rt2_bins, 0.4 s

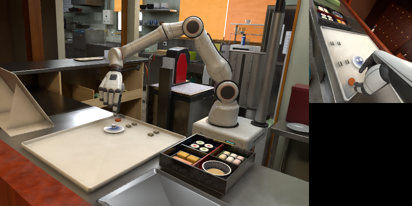R 450 -396 994, 0 2 -100, 81 58 1, 23, tips 22 35 177, 22 98 178, 9 62 105, -14 58 93, -30 55 85. Base. Camera 1295 524 1407, -75 -60 -28, -64 77 5

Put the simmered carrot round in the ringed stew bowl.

0 127 123 127 128 128 128 212 128 128 128 128 128 128 128 128 128 128 128 128 128 128 128 128 128 128
